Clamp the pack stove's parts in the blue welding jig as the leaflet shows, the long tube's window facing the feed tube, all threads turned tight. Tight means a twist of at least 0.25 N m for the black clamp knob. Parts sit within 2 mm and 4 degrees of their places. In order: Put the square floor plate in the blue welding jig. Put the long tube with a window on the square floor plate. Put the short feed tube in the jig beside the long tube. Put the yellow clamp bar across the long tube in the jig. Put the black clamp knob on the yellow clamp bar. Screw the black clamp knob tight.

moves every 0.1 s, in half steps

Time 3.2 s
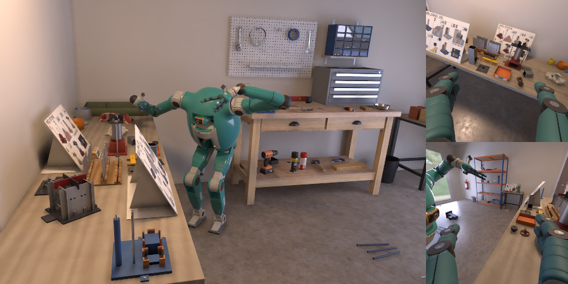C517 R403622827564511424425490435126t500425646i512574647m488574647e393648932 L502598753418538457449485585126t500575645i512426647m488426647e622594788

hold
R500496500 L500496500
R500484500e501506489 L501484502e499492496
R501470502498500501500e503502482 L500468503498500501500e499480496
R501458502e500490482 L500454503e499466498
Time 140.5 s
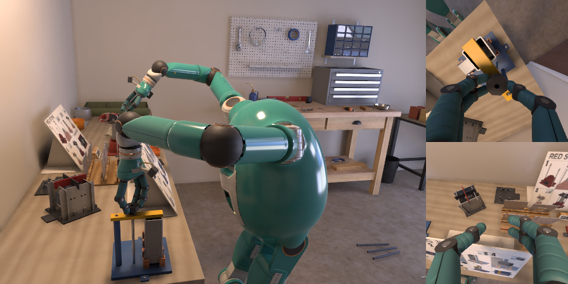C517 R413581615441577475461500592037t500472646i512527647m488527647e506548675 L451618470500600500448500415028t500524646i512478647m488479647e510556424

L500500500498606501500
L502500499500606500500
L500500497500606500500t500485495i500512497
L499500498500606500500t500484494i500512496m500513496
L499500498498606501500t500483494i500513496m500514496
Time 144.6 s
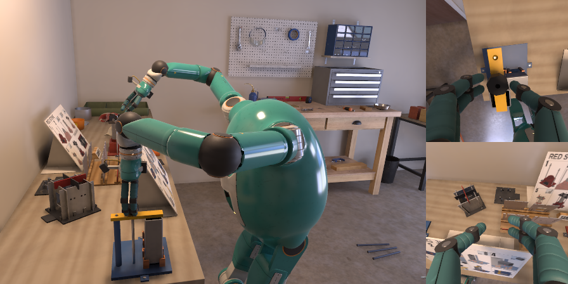C517 R413581615441577475461500592037t500472646i512527647m488527647e506548675 L452619469500600500493500600043t500531646i512470646m488470647e509561423

L500500500501394502500
L500500500500394500500
L500502500502394499500
L498500501500394500500
L500500500500394500500e503488500
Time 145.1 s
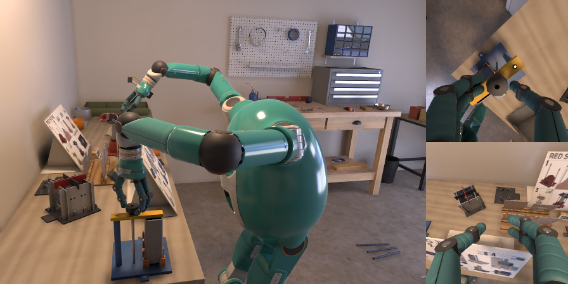C517 R413581615441577475461500592037t500472646i512527647m488527647e506548675 L451619469500600500409500541043t500531646i512470646m488470647e509560423

L500500500500396500500
L500500500501396502500
L500500500500394500500
L500500500500394500500
L500500500500394500500
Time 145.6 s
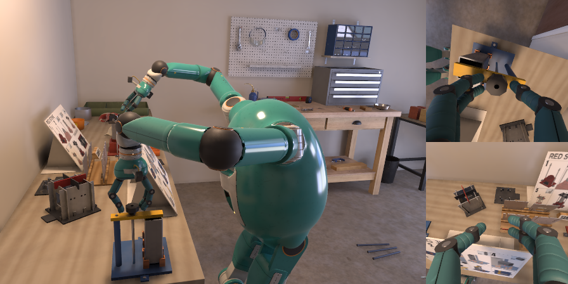C517 R413581615441577475461500592037t500472646i512527647m488527647e506548675 L451619469500600500410500456043t500531646i512470646m488470647e510558423

L500500500500394500500e503488500
L500500500501396502500
L500498500501394502500
L502500499502394499500
L500500500502394499500
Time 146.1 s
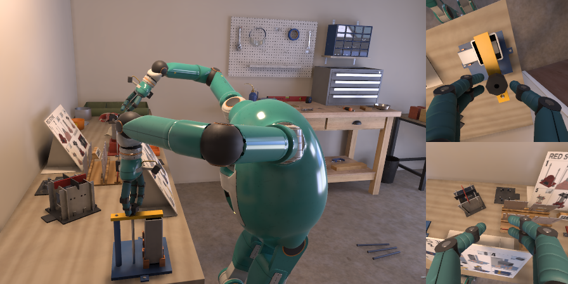C517 R413581615441577475461500592037t500472646i512527647m488527647e506548675 L452619469500600500497500400043t500531646i512470646m488470647e510555424

L500500500500418500500t500495500i500508500m500506500
L500500500500458500500i500510500
L500500500t500495500i500505500
Lt500495500i500505500m500506500
Lt500495500i500499500m500505500
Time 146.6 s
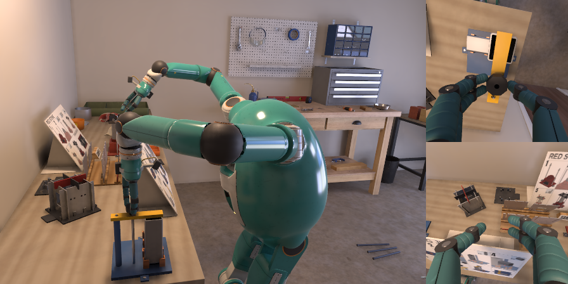C517 R413581615441577475461500592037t500472646i512527647m488527647e506548675 L452619470501600500534500406031t500525646i512477647m488477647e510555424

Lt500495499i500504499m500504499
Lt500485494i500512496m500511496
Lt500483493i500515495m500513495
Lt500485494i500512496m500512496
Lt500485494i500513496m500513496
hold
L500498500500524500500t500484494
L500498500500566500500e500498500
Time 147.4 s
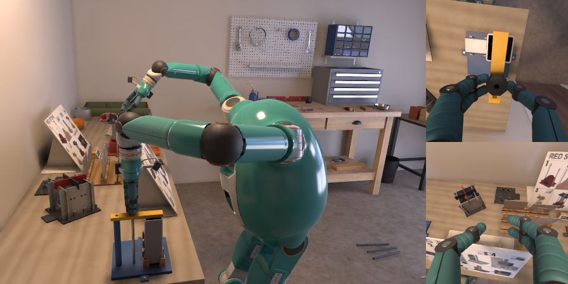C517 R413581615441577475461500592037t500472646i512527647m488527647e506548675 L452619470501600500521500402028t500523645i512478646m488478646e510555424

L500498500498596501500
L500498500498604501500
L500498500500606500500
L500500500499606498500
L500498500499606498500
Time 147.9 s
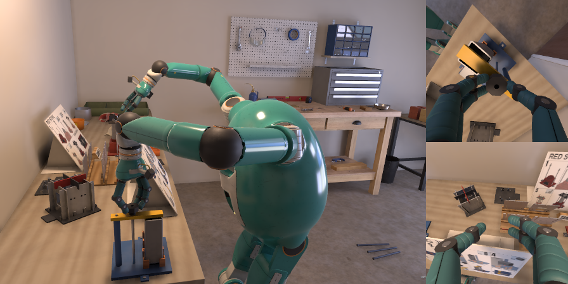C517 R413581615441577475461500592037t500472646i512527647m488527647e506548675 L451619470501600500432500427028t500523645i512478646m488478646e510557423

L500498500500606500500e500502500
L500500500500606500500
L502498499498606501500
L502498499498606501500
L502500499500606500500
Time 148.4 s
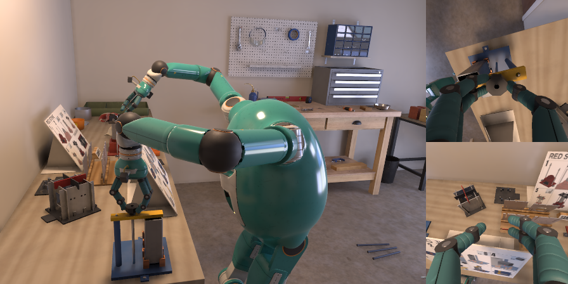C517 R413581615441577475461500592037t500472646i512527647m488527647e506548675 L451619470500600500401500517028t500523645i512479646m488478646e510559423

L502500499500606500500t500481493i500515496m500515495e500502500
L502498499500604500500t500479492i500516495m500517494
L502498499500606500500t500477491i500518494m500518494
L499500498500606500500i500517494
L499500498498604501500t500478491m500516494
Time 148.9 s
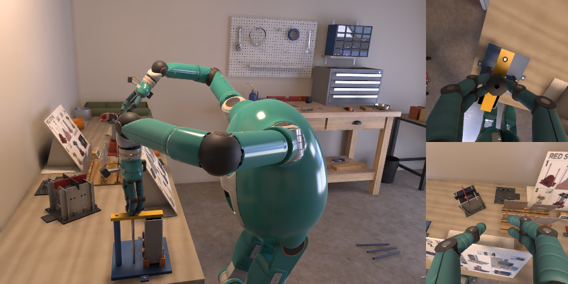C517 R413581615441577475461500592037t500472646i512527647m488527647e506548675 L451619470501600500450500587027t500523645i512479646m488479646e509561423

L500498497498606501500i500516495
L500498497500606500500e502500499
L499500498500606500500t500479492i500515495m500515495
L499500498500606500500
L499498498500604500500
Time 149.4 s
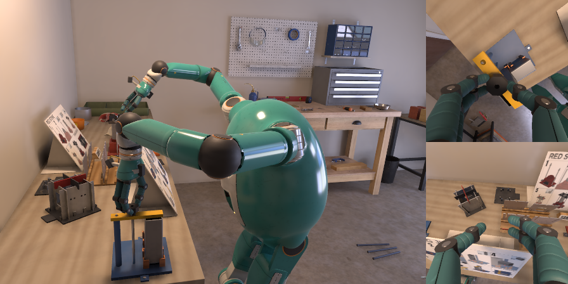C517 R413581615441577475461500592037t500472646i512527647m488527647e506548675 L451619470500600500553500585027t500523645i512479646m488479646e509562423

L499500498500606500500
L499500498498606501500
L500498497498606501500e500500500
L499498498500604500500
L499500498500606500500
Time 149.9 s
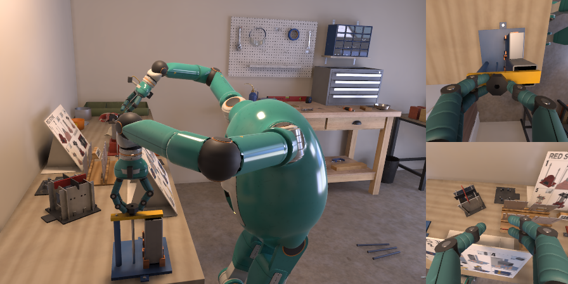C517 R413581615441577475461500592037t500472646i512527647m488527647e506548675 L451619470500600500600500504027t500523645i512479646m488479646e509564423

L499500498500606500500
L499498498500584500500t500490497i500508498m500507498
L499498498498542501500t500501500i500501500m500501500
Lt500502500i500499500m500499500
Lt500502500i500497500m500497500
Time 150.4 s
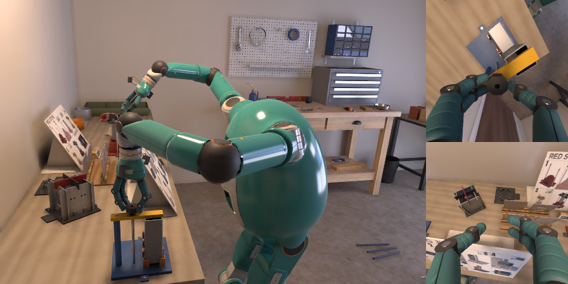C517 R413581615441577475461500592037t500472646i512527647m488527647e506548675 L451619470500600500590500457031t500526645i512478647m488478647e509565422

Lt500503500i500496500m500496500
Lt500505500i500493500m500494500
L500502500502476499500i500494500
L501502502502434499500t500502500i500496500e501490502
L501500502500404500500
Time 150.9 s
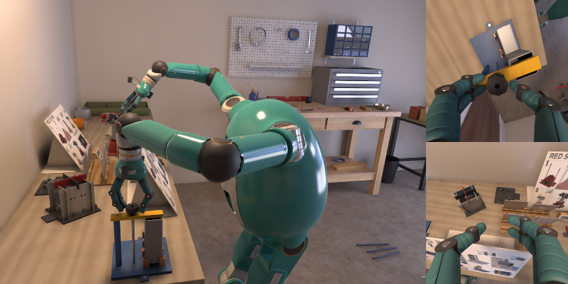C517 R413581615441577475461500592037t500472646i512527647m488527647e506548675 L451619469500600500598500478043t500531646i512471647m488471647e509564423

L500498500500396500500m500499500
L500502500500396500500
L500500500500394500500
L500498500500394500500
L500500500500396500500
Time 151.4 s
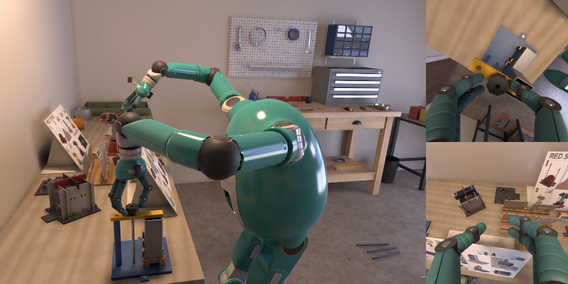C517 R413581615441577475461500592037t500472646i512527647m488527647e506548675 L451619469500600500566500575043t500531646i512470647m488471647e509563423

L500500500501394502500e502490499
L500500500501394502500
L500500500500394500500
L500498500500396500500
L501500502501396502500
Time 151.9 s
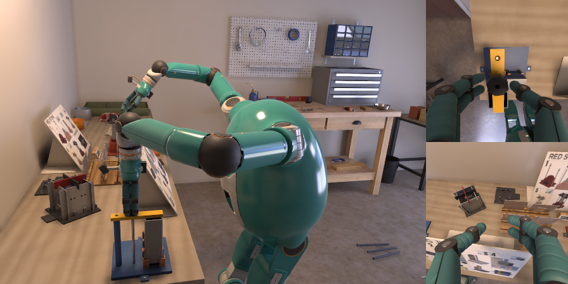C517 R413581615441577475461500592037t500472646i512527647m488527647e506548675 L451619469500600500474500597043t500531646i512470647m488471647e509561423

L500500500501394502500e503490500
L500500500502394499500
L500500500502394499500
L500500500500396500500
L500500500500396500500
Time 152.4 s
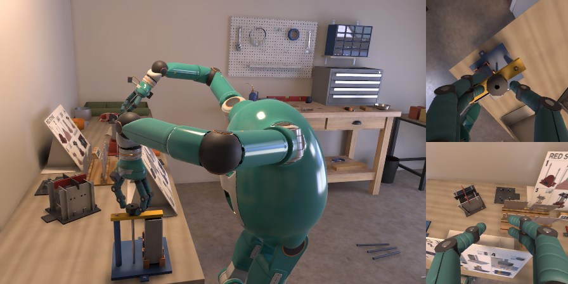C517 R413581615441577475461500592037t500472646i512527647m488527647e506548675 L451619469500600500405500532043t500531646i512470647m488471647e510560423

L500500500500396500500e501488502
L500500500500394500500
L500498500500394500500
L500500500500394500500
L500500500500394500500
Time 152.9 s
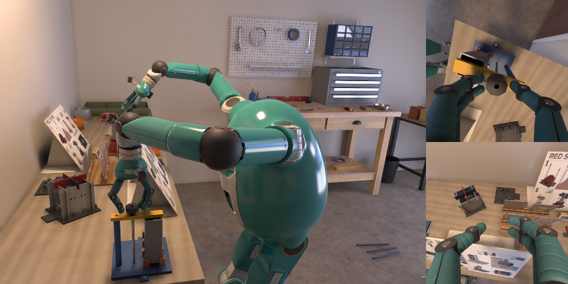C517 R413581615441577475461500592037t500472646i512527647m488527647e506548675 L451619469500600500421500439043t500531646i512470647m488471647e510558423

L500500500501394502500
L500500500501396502500e501490502
L500500500500396500500
L500500500502394499500
L500500500502394499500
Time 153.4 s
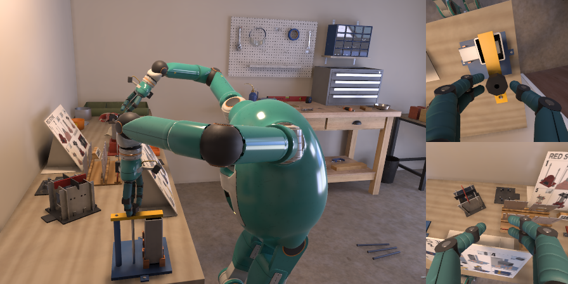C517 R413581615441577475461500592037t500472646i512527647m488527647e506548675 L451619470500600500507500400043t500531646i512470647m488471647e510556424

L500500500500418500500t500492500i500509500m500509500
L500500500500458500500t500488500i500512500m500513500
Lt500488500i500513500m500512500
Lt500495498i500504498m500504498
Lt500485493i500511495m500511495
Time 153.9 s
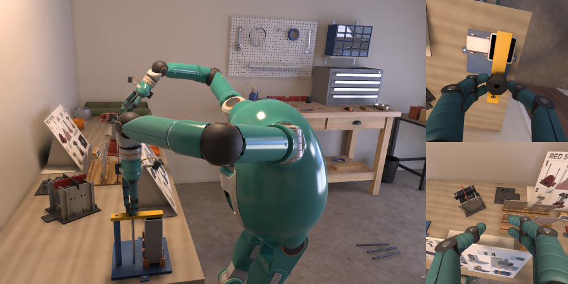C517 R413581615441577475461500592037t500472646i512527647m488527647e506548675 L451619470501600500534500406030t500524647i512478648m488478648e510555424

Lt500475488i500518492m500519492
Lt500474488i500520492m500521492
Lt500473488i500521492m500522492
hold
hold
Lm500521492
hold
L500496500
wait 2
L498496501498544501500e501494502
L498496501498586501500
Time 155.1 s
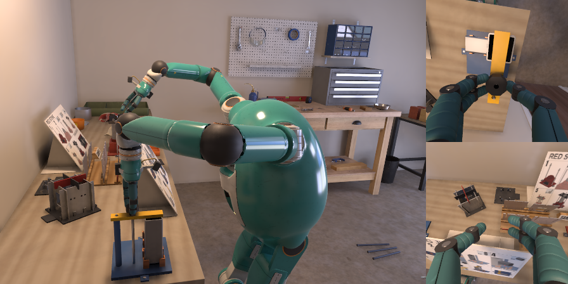C517 R413581615441577475461500592037t500472646i512527647m488527647e506548675 L451619469500600500522500403027t500522645i512478646m488478646e510555424

L500496500500602500500
L500496500500602500500
L500496500500602500500
L500496500499604498500
L500496500497604500500e498500501
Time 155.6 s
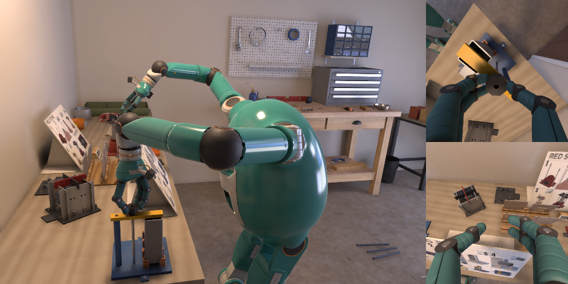C517 R413581615441577475461500592037t500472646i512527647m488527647e506548675 L451619469501600500434501425027t500522645i512478646m488478646e510558423

L500496500498602501500
L502496499500602500500
L502496499500604500500
L502496499500604500500
L502496499498602501500
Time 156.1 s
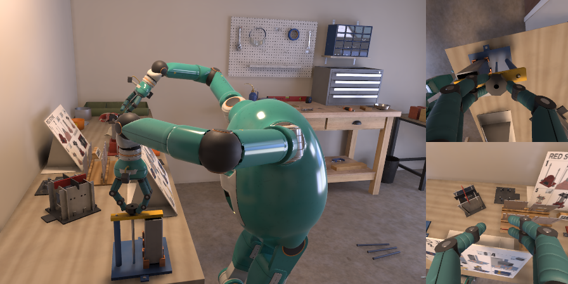C517 R413581615441577475461500592037t500472646i512527647m488527647e506548675 L451619470500600500401500511027t500522645i512478646m488478646e509559423

L502496499498604501500e500500500
L502496499500602500500
L500496497500602500500
L500496497500602500500
L500496497498602501500
